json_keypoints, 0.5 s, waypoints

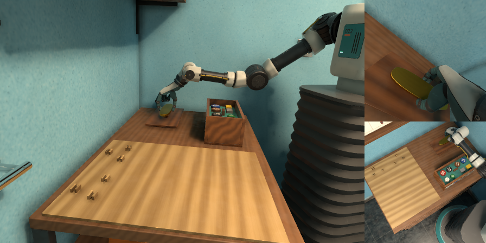R 619 -469 52, 0 0 -100, 94 -34 0, 48, tips 15 15 125, 24 78 126, 6 78 125, -10 40 65, -21 39 59. Base. Camera 831 718 395, -23 -92 -32, -97 23 5
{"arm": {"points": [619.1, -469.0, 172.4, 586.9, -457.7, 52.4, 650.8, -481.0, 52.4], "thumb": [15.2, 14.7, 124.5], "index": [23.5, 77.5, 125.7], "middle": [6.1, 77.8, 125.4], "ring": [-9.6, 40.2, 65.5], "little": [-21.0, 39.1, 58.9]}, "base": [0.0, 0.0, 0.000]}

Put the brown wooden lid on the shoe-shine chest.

{"arm": {"points": [615.7, -467.7, 198.1, 591.4, -459.3, 78.1, 639.5, -476.8, 78.1], "thumb": [17.2, 45.5, 117.4], "index": [22.6, 61.2, 122.6], "middle": [6.2, 61.5, 121.3], "ring": [-9.5, 39.9, 60.4], "little": [-20.2, 39.3, 54.7]}}
